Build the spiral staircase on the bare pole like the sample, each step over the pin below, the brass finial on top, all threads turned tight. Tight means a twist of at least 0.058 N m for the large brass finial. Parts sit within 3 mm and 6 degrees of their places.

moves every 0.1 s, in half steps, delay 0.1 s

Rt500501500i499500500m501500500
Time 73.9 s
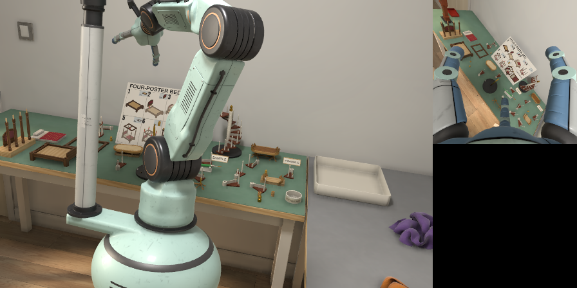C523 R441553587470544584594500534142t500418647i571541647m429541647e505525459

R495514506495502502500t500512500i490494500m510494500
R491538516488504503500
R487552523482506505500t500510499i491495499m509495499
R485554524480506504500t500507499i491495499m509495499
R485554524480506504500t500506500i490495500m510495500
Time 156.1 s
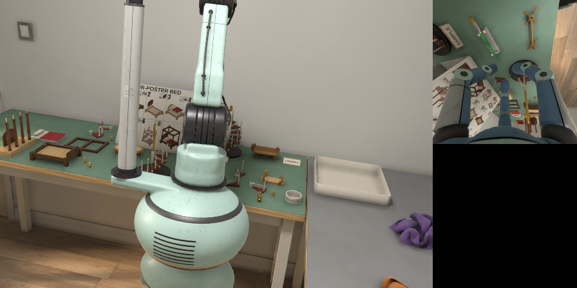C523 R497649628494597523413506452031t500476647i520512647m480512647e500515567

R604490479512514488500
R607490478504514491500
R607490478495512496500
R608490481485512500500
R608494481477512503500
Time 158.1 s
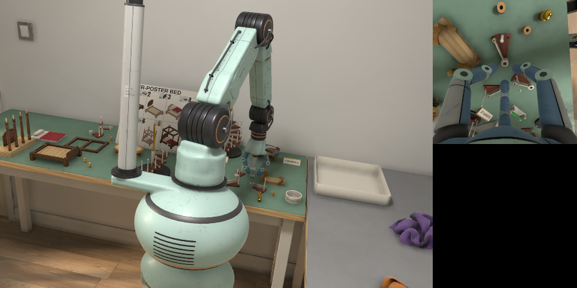C523 R550682617500600499405500470031t500476647i520512647m480512647e531540589

R500544500
R500534500
R501526498
R500514500
hold
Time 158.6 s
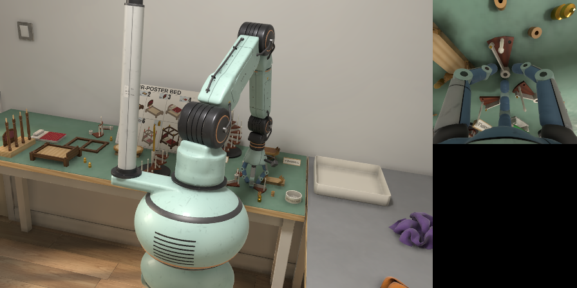C523 R550691616500600499405500470031t500476647i520512647m480512647e534546593

hold
Rt500505500i495497500m504498500
hold
Rt500505500m504498500
Rt500505500i495497500m504498500
Rt500505500i495497500m504498500
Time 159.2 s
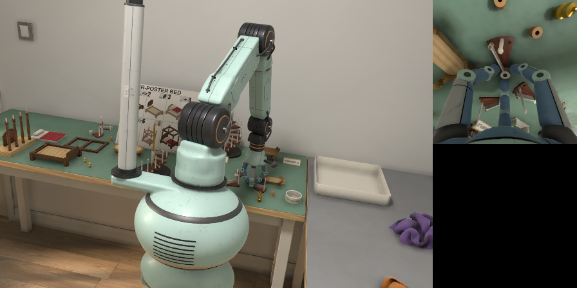C523 R550691617500600499405500470021t500482647i516509647m483510647e534546593

Rt500505500i495497500m504497500
Rt500505500i495497500m504497500
Rt500503499i496498498m503498499
Rt500507496i490494494m510495495
Rt500512493i484490489m515492490
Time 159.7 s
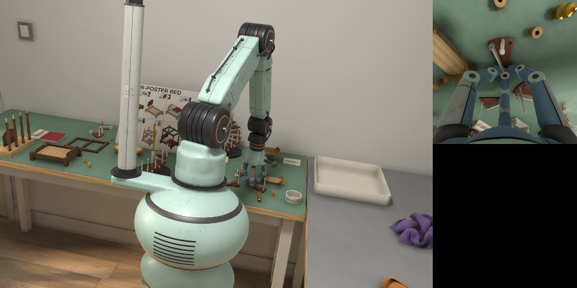C523 R550691617500600500405500470014t500485647i512507648m486508647e534546593

R500498500t500513493i483490489m517491490
R500486500m516492490
R500470500t500508496i488493493m510495494
R501446498
R501428498
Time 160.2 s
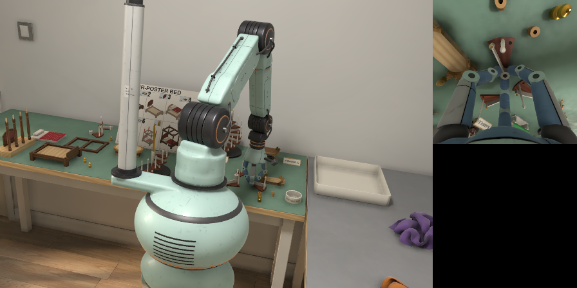C523 R550686617500600500405500470012t500486646i512507647m487507646e532541590

R500422500
R500428500500500500500t500509495i486491491m512494494
R500456500t500511494i484490490m514494492
R500484500t500510496i486492492m512495494
Rt500508496i488493493m511496495
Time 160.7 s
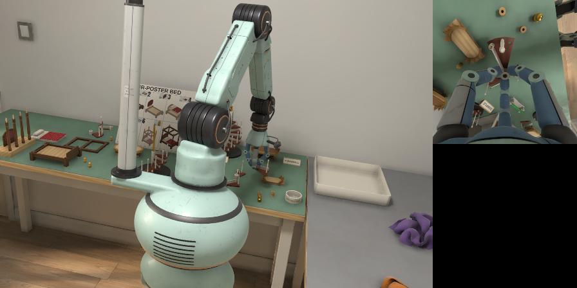C523 R550670616501600500405501470012t500486646i512507647m487507646e527531582

hold
R492498503502498501500
R458484510511490500500
R421472519518480499500
R402466522521476498500
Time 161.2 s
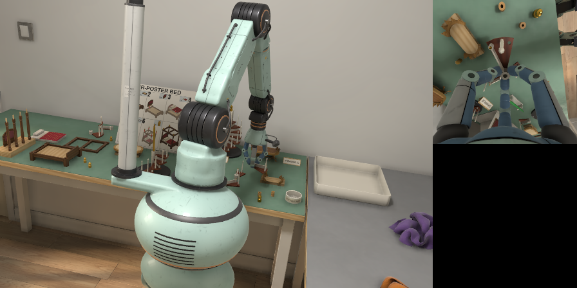C523 R544667618500600505406502465012t500486646i512507647m487507646e522527579

R398464522521476498500t500509496i487492492m511495494
R400464523519476497500t500510495i485491491m513494493
R403466524515476496500t500511494i483490489m515493492
R401464525511476496500t500512494
R402464524509476495500
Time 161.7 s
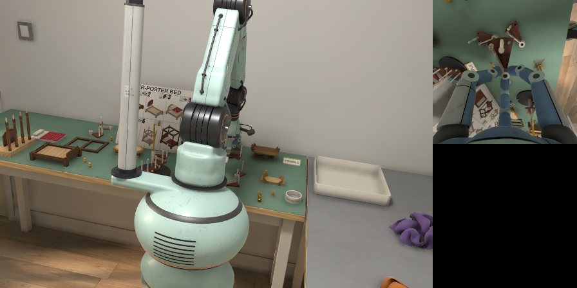C523 R517658625501598522417513446012t500487646i512507647m488507646e506519573

R399464525507476494500
R401464525502478495500
R400464527500478496500
R401466525498476495500
R399466525494476493500
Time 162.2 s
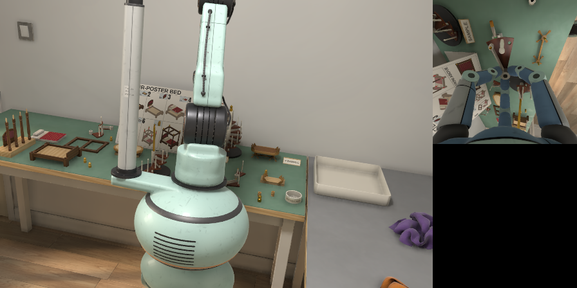C523 R490648633502597525432519429012t500487646i512507647m488507646e494515568

R401466525492478494500
R403466526489476495500
R404466527486476496500
R402466528482476496500
R403466526480476495500
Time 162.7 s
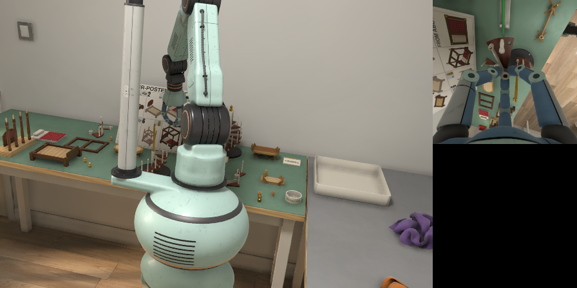C523 R462638640503599515451515414012t500487646i512507647m488507646e484518572

R402466528477476496500
R407466526477478498500
R442480516485488500500
hold
hold
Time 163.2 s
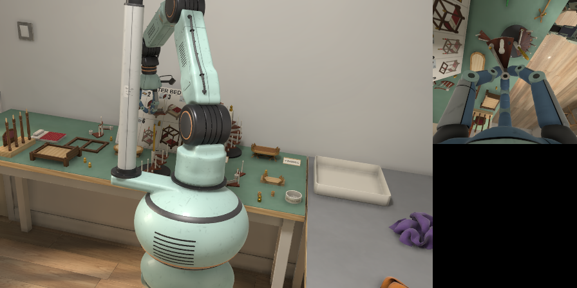C523 R441631645505600499466500406012t500487646i512507647m488507646e474525579

R503500499
R501502498
R508506486
R517508472499502502500
R522510466
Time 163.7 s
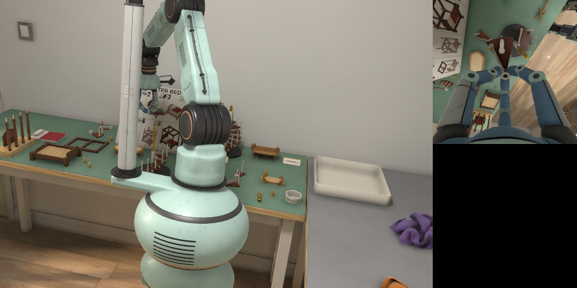C523 R443631643504600499466500406012t500487646i512507647m488507646e476524577

R519510467499502502500
R519512467
R519512467499502502500
R513514475
R508516486
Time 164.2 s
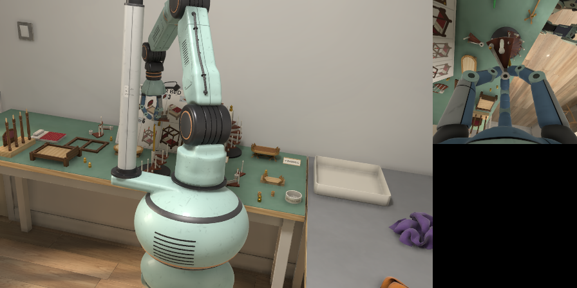C523 R448635634502600498464499407012t500487646i512507647m488507646e479520573

R502518496
R500518500
R500516500
R500518500
R500520500
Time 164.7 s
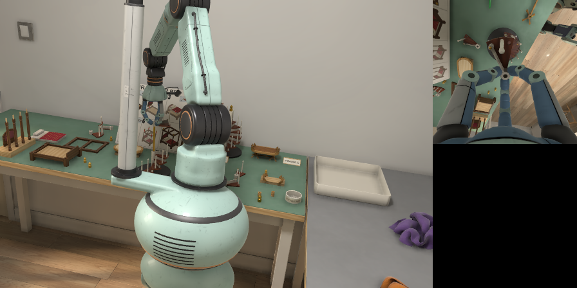C523 R448639633502600498464499407012t500487646i512507647m488507646e478521575

R500524500t501509496i484490491m513495494
R502530501493498501500t501510495i483490489m515494492
R501534503485494504500t501511495i482489489
R502536505475488506500
R502538505470486508500
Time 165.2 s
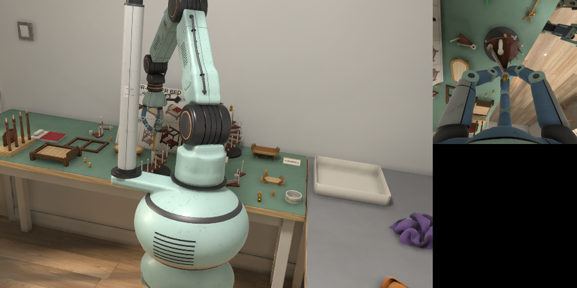C523 R448647633501600491467491406012t500487646i512506647m488508646e476528583

R502538505466486511500
R504538506466484513500
R502540505466486513500
R503542503470492513500t501509496i483487488m517492491
R504542502481510509500
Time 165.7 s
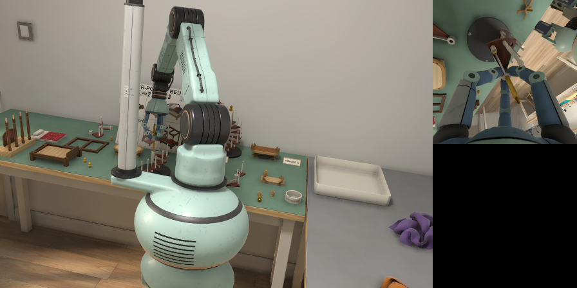C523 R448657634493592461482460410012t500489645i512509647m487508646e476544598

R504540500491526505500
R503526499497520501500
Rt501507497m518492490
R501504498
hold
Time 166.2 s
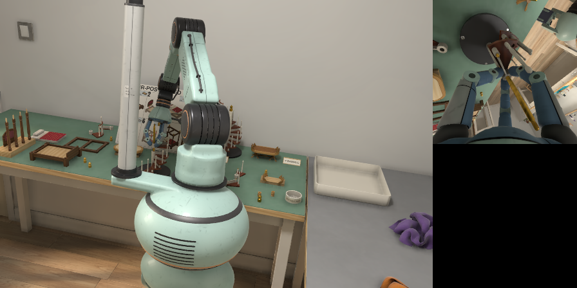C523 R449663634486589457474454415012t500489645i512509647m487509647e477548601

R501504498t501505498i484487488m516494491
R501512498t500503499i486488490m514496493
R501518498t500501500i487489491m512497494
R501518498t500501500i488490492m510497495
R503514499t500501500i489492493
